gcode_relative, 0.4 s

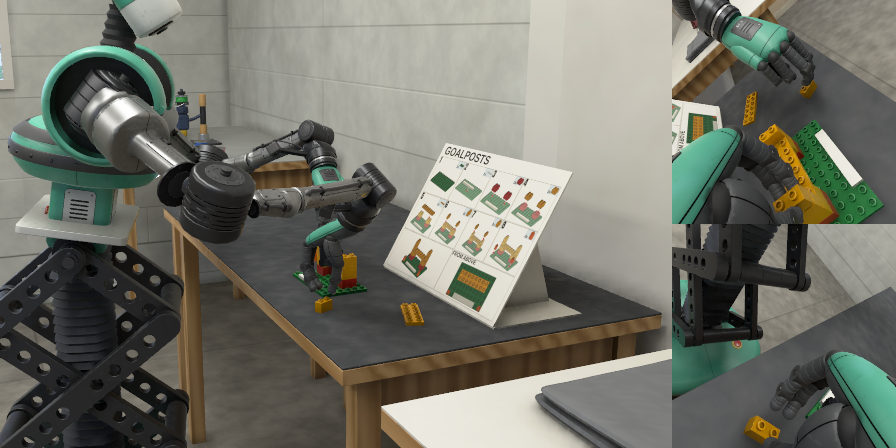R 421 -165 50, 0 0 -100, -65 76 -1, 23, tips 15 28 124, 24 66 126, 7 66 125, -10 41 66, -21 39 60. L 455 57 93, -1 -2 -100, -19 98 -2, 10, tips 15 -34 124, 23 -60 125, 6 -58 125, -10 -43 56, -22 -42 51. Base. Camera 227 -1587 499, 15 96 -23, 99 -15 0

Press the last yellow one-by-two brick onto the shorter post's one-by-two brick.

T1 G91 G1 X0.0 Y0.0 Z0.0 A0.0 B0.0 C0.0 S22.7
T2 G91 G1 X0.1 Y0.9 Z-9.5 A0.0 B0.0 C0.0 S0.0
